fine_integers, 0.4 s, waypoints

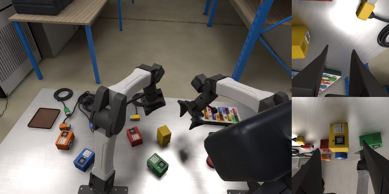R 358 -54 109, -20 59 -78, -87 -47 -13, 75. L 406 140 127, 17 -17 -97, 95 28 12, 42. Camera -239 135 817, 73 1 -68, 2 -100 2
35801,-5416,10949,-22661,12906,6800,7500,40596,14038,12678,17522,23066,-507,4225

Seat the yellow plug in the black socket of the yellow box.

34071,2342,11204,-20320,11775,11441,7500,45376,20811,7103,20917,23093,-22,4150
